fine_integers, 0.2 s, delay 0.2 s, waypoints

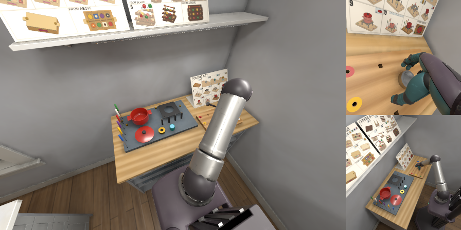R 464 -471 86, 0 0 -100, 67 -74 0, 75, tips 15 1 125, 24 91 126, 6 92 126, -10 40 63, -21 39 56. Base. Camera 14 120 832, 60 -26 -76, -39 -92 0
46362,-47080,8593,29330,11244,12,7537,1517,123,12471,2397,9138,12559,599,9184,12561,-1014,4016,6279,-2137,3905,5576,0,0,0

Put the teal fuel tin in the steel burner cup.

47935,-35581,10087,28078,14056,11,7482,1513,196,12476,2385,9194,12544,592,9260,12550,-1012,4035,6595,-2144,3924,5934,-29,42,0
